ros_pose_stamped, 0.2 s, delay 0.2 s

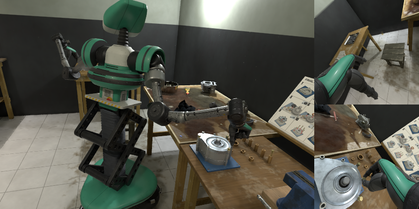R -12 -692 104, 0 0 -100, 97 -24 0, 0, tips 13 37 124, 17 57 127, 6 45 72, -10 40 64, -22 40 57. L 241 677 225, 0 0 -100, -100 0 0, 96, tips 15 12 123, 21 -106 124, 4 -106 125, -13 -107 122, -28 -104 102. Base. Camera -838 -746 581, 81 44 -39, 50 -86 6
right_pose: {position: {x: -0.0124, y: -0.6922, z: 0.1043}, orientation: {x: -0.787, y: -0.617, z: 0.000, w: 0.001}}
right_gripper: {position: 0.0000}
right_thumb: {thumb_x: 0.0132, thumb_y: 0.0369, thumb_z: 0.1241}
right_index: {index_x: 0.0166, index_y: 0.0572, index_z: 0.1267}
right_middle: {middle_x: 0.0061, middle_y: 0.0449, middle_z: 0.0721}
right_ring: {ring_x: -0.0101, ring_y: 0.0405, ring_z: 0.0638}
right_little: {little_x: -0.0218, little_y: 0.0403, little_z: 0.0572}
left_pose: {position: {x: 0.2413, y: 0.6773, z: 0.2254}, orientation: {x: -0.708, y: 0.707, z: -0.002, w: 0.001}}
left_gripper: {position: 0.0960}
left_thumb: {thumb_x: 0.0150, thumb_y: 0.0120, thumb_z: 0.1231}
left_index: {index_x: 0.0211, index_y: -0.1057, index_z: 0.1242}
left_middle: {middle_x: 0.0040, middle_y: -0.1062, middle_z: 0.1253}
left_ring: {ring_x: -0.0126, ring_y: -0.1069, ring_z: 0.1215}
left_little: {little_x: -0.0281, little_y: -0.1044, little_z: 0.1022}
base: {forward: 0.0000, left: 0.0000, turn_left: 0.000}

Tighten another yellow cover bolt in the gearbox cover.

right_pose: {position: {x: -0.0129, y: -0.6924, z: 0.1037}, orientation: {x: -0.787, y: -0.617, z: 0.001, w: 0.002}}
right_gripper: {position: 0.0061}
right_thumb: {thumb_x: 0.0157, thumb_y: 0.0313, thumb_z: 0.1240}
right_index: {index_x: 0.0152, index_y: 0.0612, index_z: 0.1257}
right_middle: {middle_x: 0.0061, middle_y: 0.0448, middle_z: 0.0721}
right_ring: {ring_x: -0.0101, ring_y: 0.0405, ring_z: 0.0634}
right_little: {little_x: -0.0214, little_y: 0.0403, little_z: 0.0564}
left_pose: {position: {x: 0.2410, y: 0.6771, z: 0.2259}, orientation: {x: -0.708, y: 0.707, z: -0.002, w: 0.001}}
